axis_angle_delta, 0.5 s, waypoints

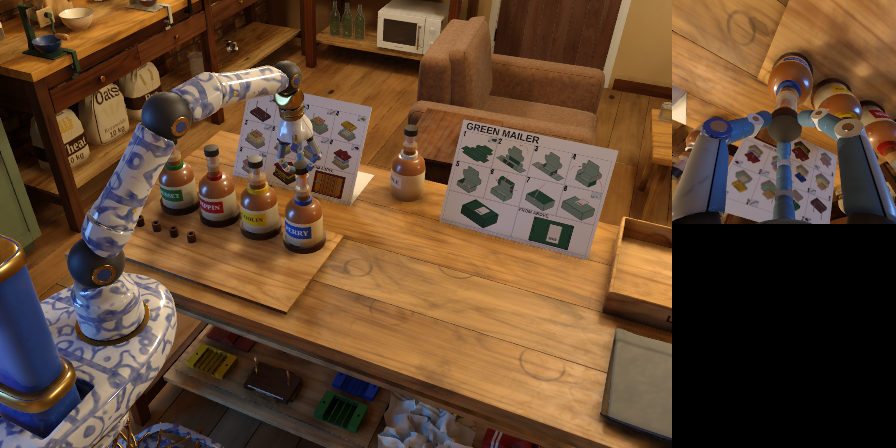R 598 -202 264, 13 -5 -99, 2 100 -4, 34, tips 0 -24 146, 22 13 146, -22 12 146. Base. Camera -624 -884 1118, 72 34 -60, 43 -90 0

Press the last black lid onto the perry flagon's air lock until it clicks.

position: 0.0 0.0 -1.3; rotation: -0.61 0.79 -0.03 1.2; gripper: 1.9; thumb: 0.0 1.1 -0.4; index: -1.5 -0.8 -0.7; middle: 1.6 -0.9 -0.7
base: 0.0 0.0 0.0
